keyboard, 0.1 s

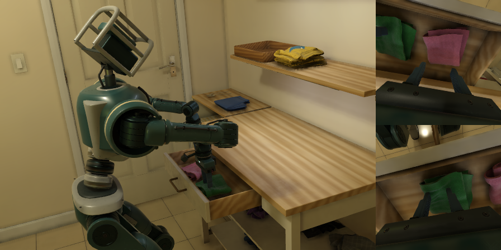R 9 802 1499, 4 100 0, -35 1 94, 39. L -16 729 1692, 10 99 4, -33 0 94, 61. Base. Camera 1524, -3 33 94, 100 9 0

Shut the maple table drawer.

R> a3 r13 w2 x2
